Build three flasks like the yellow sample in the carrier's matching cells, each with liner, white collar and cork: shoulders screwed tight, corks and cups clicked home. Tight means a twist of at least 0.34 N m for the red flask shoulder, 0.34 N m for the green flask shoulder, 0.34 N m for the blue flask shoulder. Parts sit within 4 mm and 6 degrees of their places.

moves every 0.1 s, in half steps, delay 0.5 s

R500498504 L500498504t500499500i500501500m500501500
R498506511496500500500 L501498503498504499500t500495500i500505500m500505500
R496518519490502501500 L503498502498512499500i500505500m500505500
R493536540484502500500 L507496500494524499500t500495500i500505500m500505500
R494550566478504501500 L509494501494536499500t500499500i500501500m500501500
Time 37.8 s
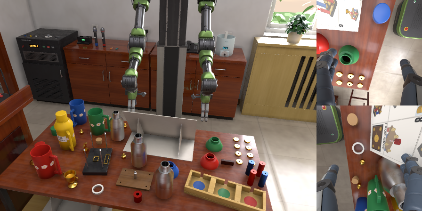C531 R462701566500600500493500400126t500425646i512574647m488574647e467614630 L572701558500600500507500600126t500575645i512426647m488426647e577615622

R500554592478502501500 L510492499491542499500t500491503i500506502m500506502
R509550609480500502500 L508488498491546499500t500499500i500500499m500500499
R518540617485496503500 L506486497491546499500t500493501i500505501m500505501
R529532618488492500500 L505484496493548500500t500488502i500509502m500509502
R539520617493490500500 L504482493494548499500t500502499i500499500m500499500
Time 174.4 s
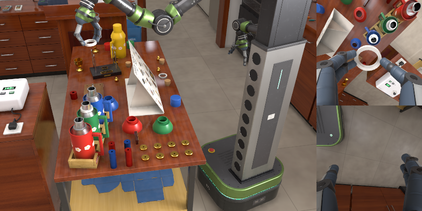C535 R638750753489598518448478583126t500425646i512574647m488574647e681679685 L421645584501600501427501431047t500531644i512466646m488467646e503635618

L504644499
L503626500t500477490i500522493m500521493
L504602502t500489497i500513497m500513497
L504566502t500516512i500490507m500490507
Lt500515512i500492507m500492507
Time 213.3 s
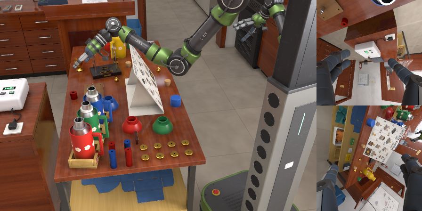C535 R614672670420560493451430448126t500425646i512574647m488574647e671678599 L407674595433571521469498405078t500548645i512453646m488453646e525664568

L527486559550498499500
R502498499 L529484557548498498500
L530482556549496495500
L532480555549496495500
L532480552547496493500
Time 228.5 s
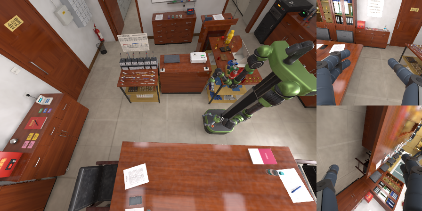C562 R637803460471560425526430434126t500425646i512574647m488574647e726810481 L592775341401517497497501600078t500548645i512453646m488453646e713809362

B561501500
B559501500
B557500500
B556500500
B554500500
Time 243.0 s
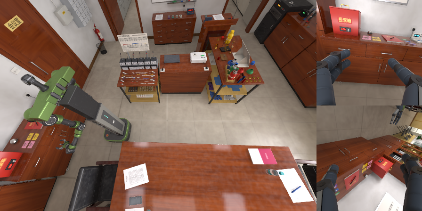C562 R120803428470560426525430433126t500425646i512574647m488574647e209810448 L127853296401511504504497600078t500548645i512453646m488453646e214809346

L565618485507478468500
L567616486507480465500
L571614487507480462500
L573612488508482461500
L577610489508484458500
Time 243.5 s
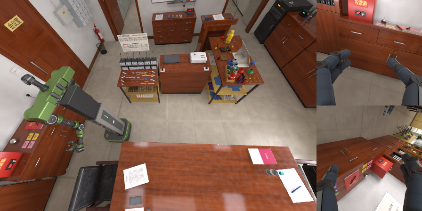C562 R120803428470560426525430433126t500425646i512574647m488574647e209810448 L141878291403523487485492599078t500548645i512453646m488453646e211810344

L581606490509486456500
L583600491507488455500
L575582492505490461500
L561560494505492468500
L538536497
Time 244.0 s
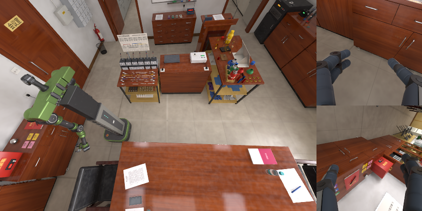C562 R120803428470560426525430433126t500425646i512574647m488574647e209810448 L154902287414545475469493595078t500548645i512453646m488453646e209810337

hold
hold
L503500500
hold
hold
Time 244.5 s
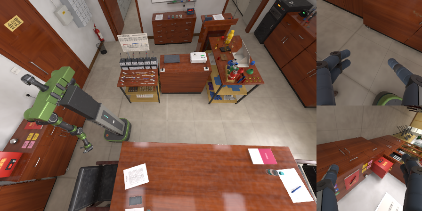C562 R120803428470560426525430433126t500425646i512574647m488574647e209810448 L170921285432567471460499592078t500548645i512453646m488453646e210810328

B502501499
B508506496
B517512492
B527518488
B536524484
B544529480
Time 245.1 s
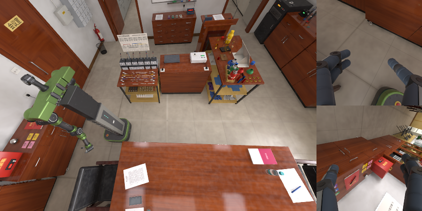C562 R120803428470560426525430433126t500425646i512574647m488574647e209810448 L173924285435571471459500591078t500548645i512453646m488453646e210810327

B551533477
B555536476
B558538474
B559539473
B559539473
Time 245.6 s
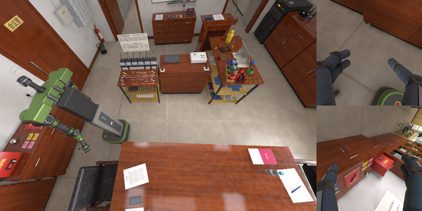C562 R112803426467560427523430433126t500425646i512574647m488574647e200810442 L159923281434570473462500593078t500548645i512453646m488453646e198810322

B557538474
B554535476
B549532478
B543528481
B535523484
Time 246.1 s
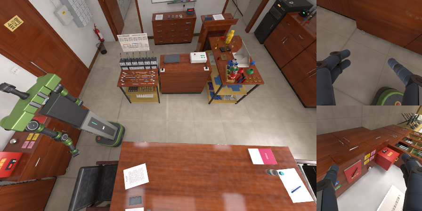C562 R085803420461560430516430431126t500425646i512574647m488574647e175810429 L120924272432571479470500596078t500548645i512453646m488453646e163810309

B526517488
B516511492
B507506496
B501507497
B500515494
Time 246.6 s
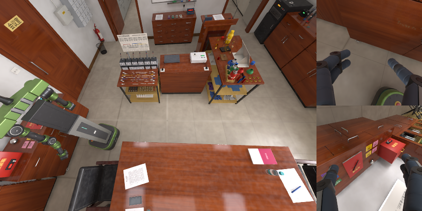C562 R060803417456560434510430430126t500425646i512574647m488574647e151810418 L082924266431571485478500598078t500548645i512453646m488453646e129810300

B500526489
B501538485
B501548481
B502556477
B501561474
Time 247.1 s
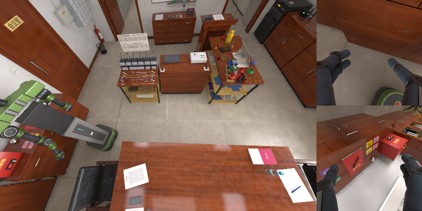C562 R053803417454560435509430429126t500425646i512574647m488574647e144810415 L071924265430571487481500598078t500548645i512453646m488453646e118810298

B502565473
B502567472
B502567472
B501565472
B501561474
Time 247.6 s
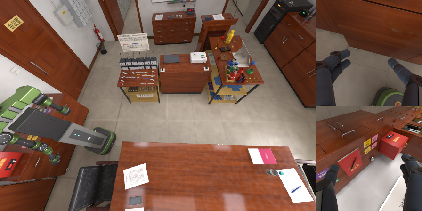C562 R050803403450560437505430429126t500425646i512574647m488574647e141810397 L060924251430571491487500599078t500548645i512453646m488453646e108810280

B501555477
B501547481
B501537485
B501526489
B500515493
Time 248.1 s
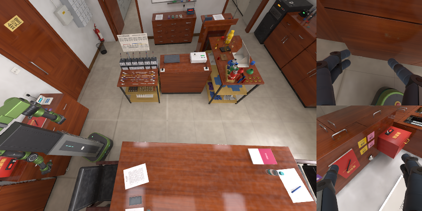C562 R045803381444560443498430429126t500425646i512574647m488574647e134810366 L039924229429571498496500600078t500548645i512453646m488453646e090810254

hold
hold
hold
hold
hold
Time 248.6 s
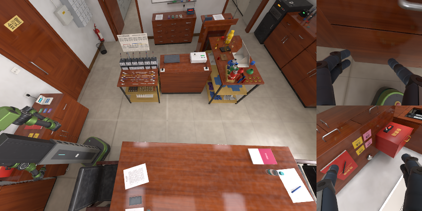C562 R039803367441560447493430429126t500425646i512574647m488574647e128810346 L024924215429571503503499600078t500548645i512453646m488453646e077810237

hold
R501502498 L500502500
R503508500e500508500 L502508501e500508500
R504516501e500518500 L502516501e502518501
R504524501e499528502 L502524501e502528504
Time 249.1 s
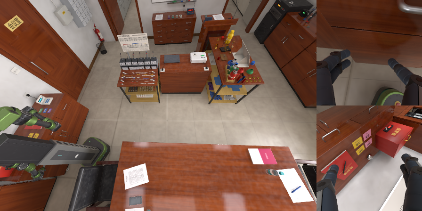C562 R040803367440560447493430429126t500425646i512574647m488574647e127810345 L024924215429570503503500600078t500548645i512453646m488453646e076810236

R503532500e499536502 L502532501e502536504
R502540501e499542502 L503542500e500542503
R500550500e500550500 L503550500e498550499
R503558500e501554498 L501558498e497552490
R503564500e505556496 L500564500e493554479
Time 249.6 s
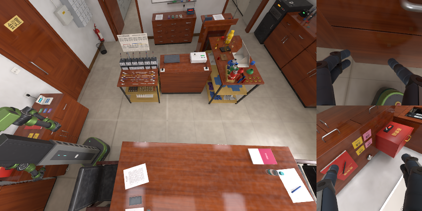C562 R039804366440560447493430429126t500425646i512574647m488574647e128811345 L023925215429571503503500600078t500548645i512453646m488453646e076811236

R503566500e506556495 L500566500e491554475
R503562500e505556496 L501562498e495554481
R501558498e501556498 L501558498e498554493
R503554500e500556500 L503554500e502556501
R503554500e500556500 L502554501e500556503
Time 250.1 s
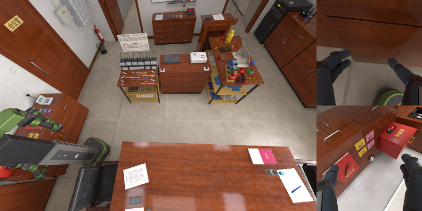C562 R039813366440560447493430429126t500425646i512574647m488574647e128819345 L023934215429571503503500600078t500548645i512453646m488453646e076819235

R503554500e500556500 L502554501e500556500
R503556500e500556500 L500556500e498554496
R501554498e499556502 L501554498e500556503
R501556498e500556500 L501556498e500556500
R502552501e499556502 L502554501e502558507
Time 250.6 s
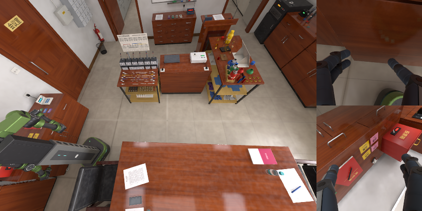C562 R039826366440560447493430429126t500425646i512574647m488574647e128831344 L023946215429570503503500600078t500548645i512453646m488453646e075830232

R502556501e500556500 L502556501e500556497
R502554501e500556500 L502554501e500556500
R503554500e500554500 L500554500e500554500
R503552500e500554500 L501552498e502556504
R503552500e499554502 L500552500e501556506
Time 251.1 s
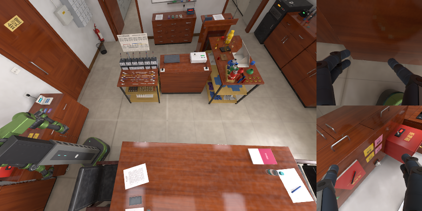C562 R039837366440560447493430429126t500425646i512574647m488574647e128842344 L023958215429571503503500600078t500548645i512453646m488453646e075842232

R503556500e500556500 L501556498e500554497
R501556498e500556500 L500556500e500556500
R501554498e500556500 L500554500e500556503
R501556498e500556500 L502556501e500554497
R502554501e500554500 L502554501e498554499
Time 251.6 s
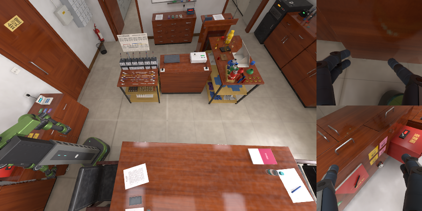C562 R039848366440560447493430429126t500425646i512574647m488574647e128853344 L023969215429571503503500600078t500548645i512453646m488453646e075853232

R502554501e500554500 L501554498e500554497
R502550501e499554502 L501552498e501556506
R503552500e499556502 L500554500e500556503
R503556500e500556500 L502556501e500556500
R503558500e501556498 L500556500e498556496
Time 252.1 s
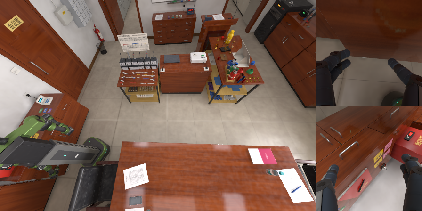C562 R039860366440560447493430429126t500425646i512574647m488574647e128865344 L023980215429571503503500600078t500548645i512453646m488453646e075864233

R501554498e500556500 L501552498e502556504
R501554498e500556500 L501554498e500554497
R500554500e500554500 L502554501e500554500
R502554501e500554500 L500554500e500554500
R502554501e500554500 L500554500e500554503
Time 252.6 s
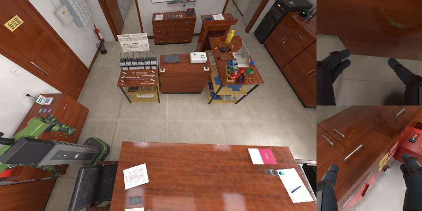C562 R039871366440560447493430429126t500425646i512574647m488574647e128876344 L023992215429571503503500600078t500548645i512453646m488453646e075875232

R503552500e499556502 L500554500e500556503
R501554498e499556502 L502554501e500556503
R501552498e499556502 L502554501e502556504
R501554498e500556500 L502554501e500556500
R502554501e500554500 L500554500e502556501
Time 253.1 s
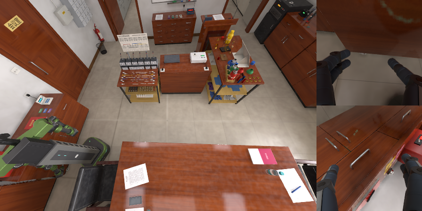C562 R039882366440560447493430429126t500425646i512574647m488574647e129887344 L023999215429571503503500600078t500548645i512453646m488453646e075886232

R502550501e498554503 L500550500e504556511
R502542501e494554505 L501542498e508558526
R503534500e494546505 L500534500e509550527
R503526500e495534504 L501526498e507536518
R501516498e499520502 L500516500e502522507
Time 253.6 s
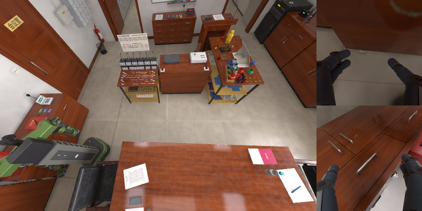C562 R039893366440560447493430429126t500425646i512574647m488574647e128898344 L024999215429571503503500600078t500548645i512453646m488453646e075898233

hold
hold
hold
hold
R502506501 L500504500e500504497
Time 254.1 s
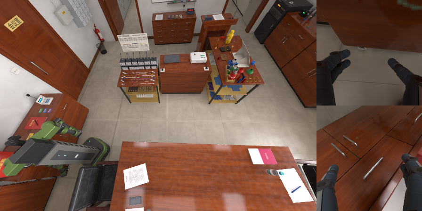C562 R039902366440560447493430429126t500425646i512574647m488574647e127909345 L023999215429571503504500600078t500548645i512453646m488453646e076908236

R502516501e500514500 L500514500e500514497
R502530501e500530500 L500530500e498530499
R503546500e501544498 L500546500e498544493
R501560498e505554496 L500562500e493550479
R501566498e506556495 L500566500e491552473
R501562498e505556496 L500564500e493552479
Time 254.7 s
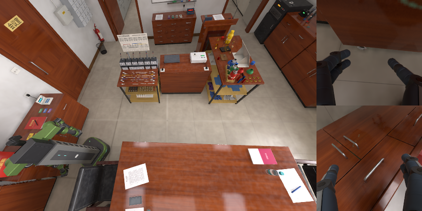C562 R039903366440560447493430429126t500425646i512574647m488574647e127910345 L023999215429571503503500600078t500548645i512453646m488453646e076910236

R503558500e501556498 L501558498e497554490
R502554501e500556500 L502556501e500556500
R502554501e500556500 L502554501e500556503
R500554500e500556500 L502554501e500556503
R500554500e500556500 L500552500e502556504
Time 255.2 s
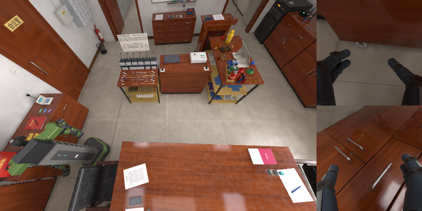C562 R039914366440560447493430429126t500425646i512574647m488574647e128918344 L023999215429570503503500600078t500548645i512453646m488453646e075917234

R501554498e500556500 L500554500e500556500
R503554500e500556500 L500554500e500556503
R503554500e500556500 L500556500e500556500
R502554501e499556502 L501554498e502556504
R500548500e495556504 L500548500e507558518
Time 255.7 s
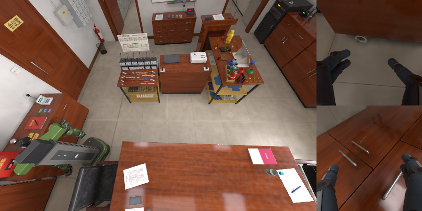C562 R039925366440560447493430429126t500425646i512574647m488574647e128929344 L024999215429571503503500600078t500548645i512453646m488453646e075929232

R500534500e492548507 L500534500e509552527
hold
hold
hold
hold
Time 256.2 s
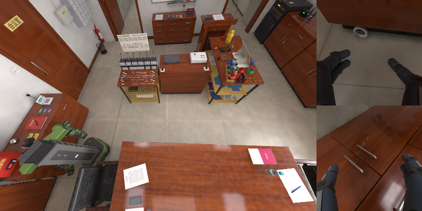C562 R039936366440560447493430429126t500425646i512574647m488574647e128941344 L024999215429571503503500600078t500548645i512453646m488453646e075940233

L491486493499504507500t500498500i500501500m500501500
L480468487498508516500t500494500i500504500m500505500
L464444477498512526500t500497500i500503500m500503500
L454428474497516533500t500493500i500506500m500506500
L446418468498518539500t500501500i500501500m500500501
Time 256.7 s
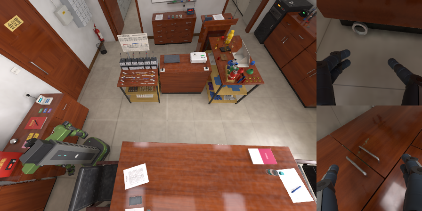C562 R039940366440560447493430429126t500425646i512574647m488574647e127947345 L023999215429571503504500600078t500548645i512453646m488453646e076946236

L443414466495520542500i500499500m500499500
L443414466497520543500i500498500m500498500
L445416467495518542500
L452428473497516536500
L465444480498512526500
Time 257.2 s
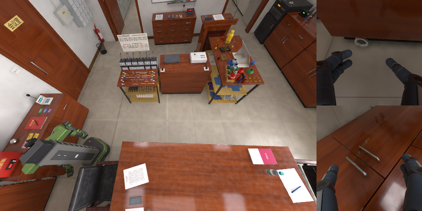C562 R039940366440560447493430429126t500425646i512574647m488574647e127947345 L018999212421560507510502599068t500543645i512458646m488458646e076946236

L479466488499508517500
hold
hold
hold
hold
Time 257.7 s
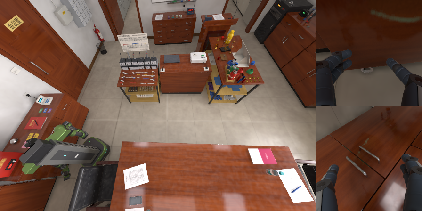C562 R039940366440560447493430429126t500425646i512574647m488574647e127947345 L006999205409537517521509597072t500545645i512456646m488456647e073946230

hold
hold
L499500502
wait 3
L500500500
R503508500e500508500 L500506500e502508504
R503518500e500520500 L500518500e502520504
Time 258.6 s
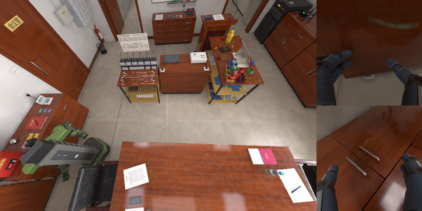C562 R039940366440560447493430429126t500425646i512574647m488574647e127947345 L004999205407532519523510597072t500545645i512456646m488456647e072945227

R502534501e500536500 L502534501e502536504
R500548500e501546498 L502550501e500546497
R500562500e505554496 L502562501e494550485
R501566498e506556495 L501566498e492552484
R503566500e505558496 L500564497e495554486
R503560500e501558498 L500560497e500558497
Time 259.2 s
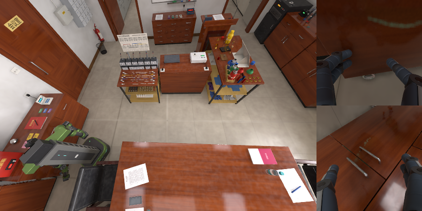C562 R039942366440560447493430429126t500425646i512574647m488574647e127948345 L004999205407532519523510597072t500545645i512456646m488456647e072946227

R502560501e501558498 L500560500e500558500
R500558500e500558500 L500558500e500558503
R500560500e500558500 L500558500e500558500
R500560500e500558500 L500558500e500558500
R502558501e500558500 L500558500e502558501
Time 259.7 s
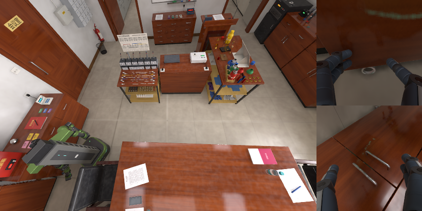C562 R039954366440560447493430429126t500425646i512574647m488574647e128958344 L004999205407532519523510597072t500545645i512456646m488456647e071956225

R502556501e500558500 L500556500e500558503
R502554501e500556500 L500556500e502558504
R501552498e499556502 L500552500e504560511
R501542498e492556507 L500542500e509562525
R501528498e494542505 L500528500e510548523
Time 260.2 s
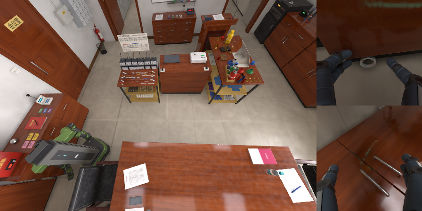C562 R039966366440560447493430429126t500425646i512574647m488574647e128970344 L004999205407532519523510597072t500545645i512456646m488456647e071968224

L500514500500500500500e506526515
Le502508504
hold
hold
hold
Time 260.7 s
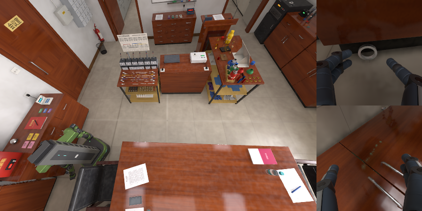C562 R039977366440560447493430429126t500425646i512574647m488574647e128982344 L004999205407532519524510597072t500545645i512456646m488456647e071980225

L492504501496498502500
L482508504494496505500
L474512505489494507500
L469514504488494509500
L468512503488494509500
L469512504489494507500
L472510504492496507500
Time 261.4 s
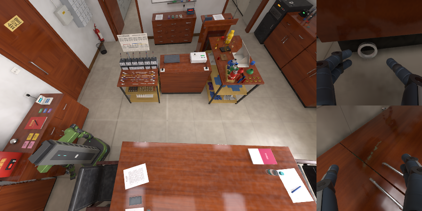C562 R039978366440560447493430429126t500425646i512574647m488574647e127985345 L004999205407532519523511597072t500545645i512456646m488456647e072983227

L476508504494496505500
L479506501
L480506502496498502500
L479504501496498502500
L479504501496498502500e477488477
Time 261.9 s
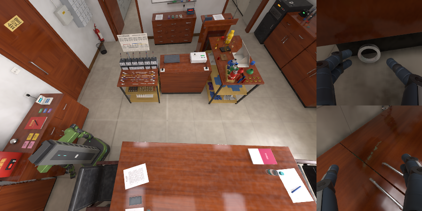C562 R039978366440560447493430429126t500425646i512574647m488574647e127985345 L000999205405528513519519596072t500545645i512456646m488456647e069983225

L486502502
L492502501499498502500
hold
hold
hold
